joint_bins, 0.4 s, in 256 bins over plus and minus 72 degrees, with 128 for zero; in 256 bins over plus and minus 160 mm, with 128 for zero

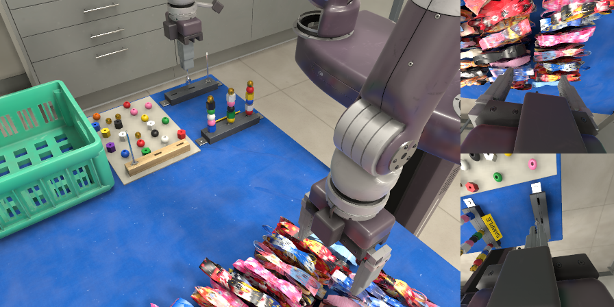R joints 48 20 28 112 2 21 -50, 276 -428 104, 1 1 -100, 1 -100 -1, 3. L joints -2 19 26 115 0 19 1, 372 178 107, 0 0 -100, 0 -100 0, 94. Torso joints 766. Base. Camera 650 329 566, -41 -61 -68, -83 56 0

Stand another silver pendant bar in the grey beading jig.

132 131 129 126 128 125 123 0 128 128 128 128 128 128 128 255 128 128 128 128
